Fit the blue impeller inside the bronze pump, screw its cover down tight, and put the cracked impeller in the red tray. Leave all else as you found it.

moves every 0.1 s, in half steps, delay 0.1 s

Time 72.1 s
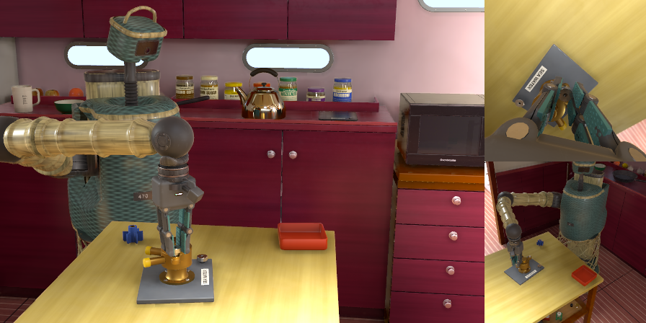C514 R467621564500600500416500446021e359576619

R503502501500448500500
R503502501500478500500
hold
hold
R500500500
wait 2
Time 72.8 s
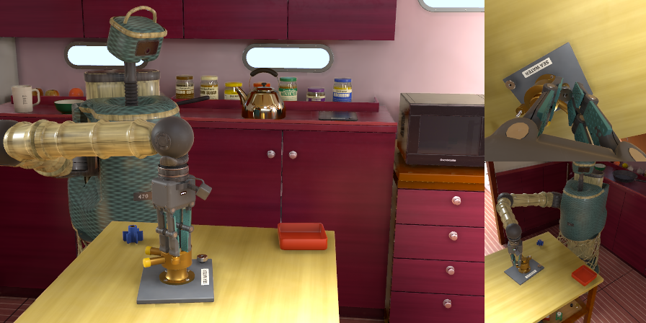C514 R467621564500600500436500423021e359579618

hold
R503500501500530500510
R504500502500562500506
R503500501500584500500e502470511
R501500502500596500500
R498496501499602498500
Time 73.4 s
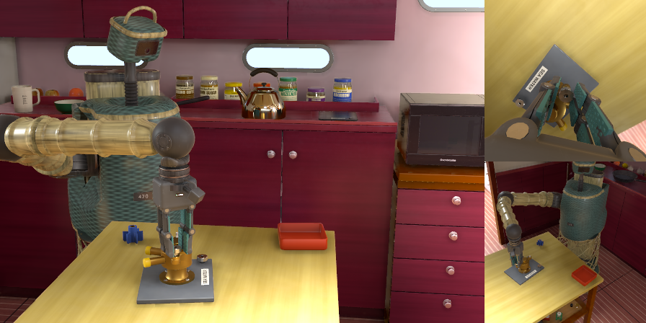C514 R467621564500600500408500461027e360576619

R500496500499604498500
R500498500500604500500
R501498502500604500500
R500498500500604500500
R500498500500604500500
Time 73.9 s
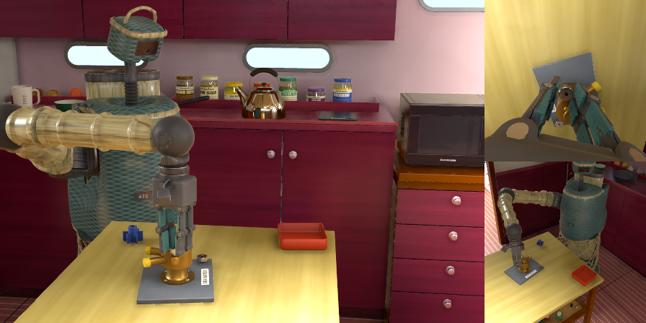C514 R467621565500600499416500554027e360569621

R501500502500602500500
R501500502500604500500
R500498500500608500500
R500498500499610498500
R501498502499608498500
